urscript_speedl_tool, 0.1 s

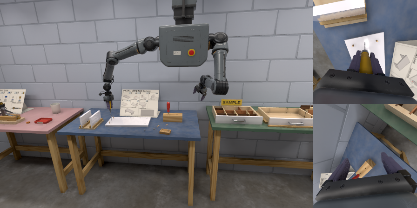R 378 485 1636, -12 84 53, 55 50 -66, 94. L -479 586 1681, 1 100 0, 46 0 89, 27. Base. Camera 748, -1 32 95, 100 4 0

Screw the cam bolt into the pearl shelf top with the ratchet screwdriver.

speedl(in_tool([0.000, 0.000, 0.000, 0.00, 0.00, 0.00]), a=5) # right
rq_move(0) # right
speedl(in_tool([-0.005, -0.003, 0.000, -0.03, -0.03, -1.72]), a=5) # left
rq_move(254) # left
set_base([0.000, 0.000, 0.00])
